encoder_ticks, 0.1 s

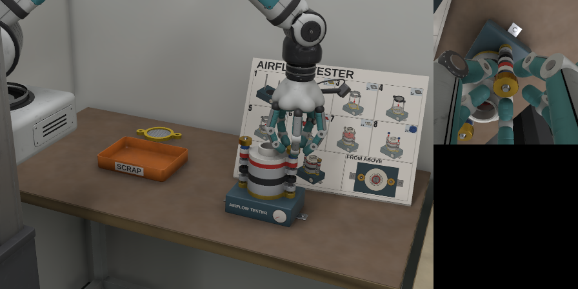R joints 56 39 91 0 50 144, 386 -489 165, 0 0 -100, -94 34 0, 38, tips 0 -27 146, 25 -8 147, 16 22 147, -16 22 147, -25 -8 147. Torso joints 736. Camera -783 -767 690, 85 33 -40, 37 -93 2
2688,2497,3084,2046,2613,3686,38,0,-27,146,25,-8,147,16,22,147,-16,22,147,-25,-8,147,736

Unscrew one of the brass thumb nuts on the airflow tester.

2687,2502,3084,2047,2607,3686,30,0,-24,146,21,-7,146,14,19,146,-14,18,146,-20,-6,147,736
